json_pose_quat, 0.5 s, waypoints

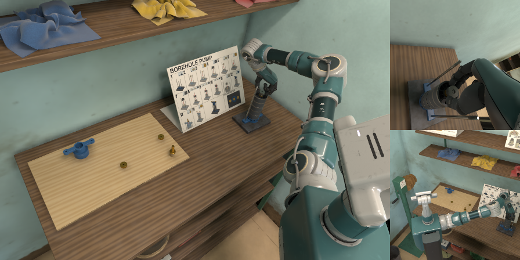R 125 -731 192, 1 -1 -100, -99 -10 -1, 21, tips 14 29 124, 23 64 125, 7 65 125, -10 41 65, -22 40 59. Base. Camera 340 259 886, 4 -69 -72, -98 -18 12
{"arm": {"position": [0.125, -0.731, 0.192], "rotation": [0.000, 0.743, -0.670, 0.005], "gripper": 0.021, "thumb": [0.014, 0.029, 0.124], "index": [0.023, 0.064, 0.125], "middle": [0.007, 0.065, 0.125], "ring": [-0.010, 0.041, 0.065], "little": [-0.022, 0.040, 0.059]}, "base": [0.000, 0.000, 0.000]}

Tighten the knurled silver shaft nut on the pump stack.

{"arm": {"position": [0.125, -0.731, 0.189], "rotation": [-0.003, 0.451, -0.892, -0.001], "gripper": 0.006, "thumb": [0.015, 0.030, 0.124], "middle": [0.006, 0.066, 0.125], "ring": [-0.010, 0.040, 0.065], "little": [-0.021, 0.040, 0.058]}}
